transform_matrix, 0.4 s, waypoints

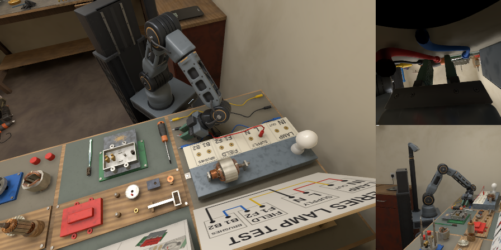R 374 -136 22, -55 -55 -63, 70 -71 1, 27. Base. Camera 677 -396 643, -42 40 -82, 76 65 -8
matrix: 0.456 0.701 -0.548 0.374 0.437 -0.713 -0.549 -0.136 -0.775 0.011 -0.631 0.022; gripper: 0.027
base: 0.000 0.000 0.000

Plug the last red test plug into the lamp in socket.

matrix: 0.456 0.701 -0.548 0.374 0.436 -0.713 -0.549 -0.136 -0.776 0.012 -0.631 0.022; gripper: 0.000
